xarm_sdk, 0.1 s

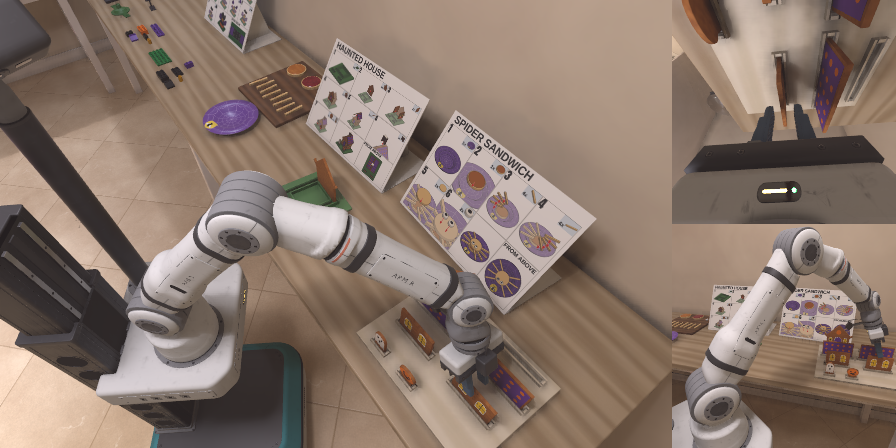R 671 -185 92, 19 -32 -93, 86 52 0, 28. Base. Camera 433 -427 912, -1 62 -78, 100 -5 -5
arm.set_servo_cartesian([670.9, -185.2, 91.8, -179.7, 21.7, 121.1])
arm.set_gripper_position(215)
base.move(0.0, 0.0, 0.0)

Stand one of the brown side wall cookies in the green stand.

arm.set_servo_cartesian([671.8, -190.7, 74.4, -179.7, 21.7, 121.6])
